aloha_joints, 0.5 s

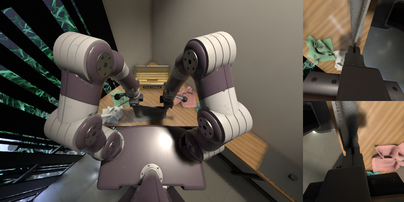R joints -21 11 32 123 1 13 -69, 306 -92 999, 1 1 -100, 100 -1 1, 6. L joints -21 5 34 122 0 19 -69, 304 94 1023, 0 0 -100, -100 0 0, 3. Torso joints 809. Base. Head 0 63. Camera 5 0 1665, 45 0 -89, 0 -100 0
[-0.373, 0.089, 0.593, 2.135, 0.002, 0.323, -1.200, 0.03, -0.372, 0.200, 0.565, 2.149, 0.016, 0.219, -1.209, 0.06, 0.809, 0.000, 0.000, 0.000, 0.003, 1.098]

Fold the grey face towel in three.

[-0.318, 0.294, 0.612, 1.942, -0.003, 0.286, -1.248, 0.03, -0.316, 0.406, 0.575, 1.946, 0.012, 0.202, -1.262, 0.08, 0.809, 0.000, 0.000, 0.000, 0.003, 1.098]
